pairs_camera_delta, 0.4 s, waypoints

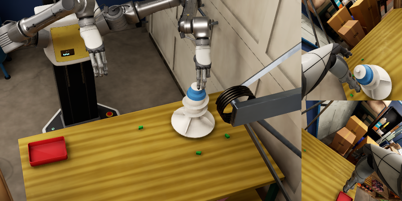R -199 -145 1584, -1 71 71, 35 66 -66, 104, tips 9 -10 133, 25 112 135, 7 113 135, -11 113 131. L 215 -105 1856, -2 70 71, -10 -71 70, 104, tips 9 10 133, 26 -112 135, 7 -113 135, -10 -43 84. Base. Camera 1544, 1 -71 -70

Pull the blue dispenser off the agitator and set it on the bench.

R: position x=+0 y=+0 z=+0 rotation rx=+0.0 ry=+0.1 rz=-0.1 | L: position x=+0 y=+1 z=+1 grip=-2 thumb thumb_x=+1 thumb_y=-5 thumb_z=+1 index index_x=+0 index_y=+3 index_z=+1 middle middle_x=+0 middle_y=+3 middle_z=+0 ring ring_x=+0 ring_y=+0 ring_z=-12 | base forward=+0 left=+0 turn_left=+0.0
